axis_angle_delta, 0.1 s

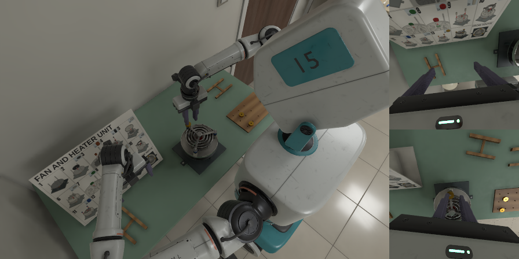R 458 15 995, 0 0 -100, -23 -97 0, 33. L 391 364 999, 0 0 -100, 0 -100 0, 124. Camera 59 388 1809, 37 -37 -85, -71 -71 0

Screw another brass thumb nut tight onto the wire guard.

right position: -1.4 -4.5 0.2; rotation: 0.00 0.00 1.00 11.6
left position: 0.0 0.0 0.0
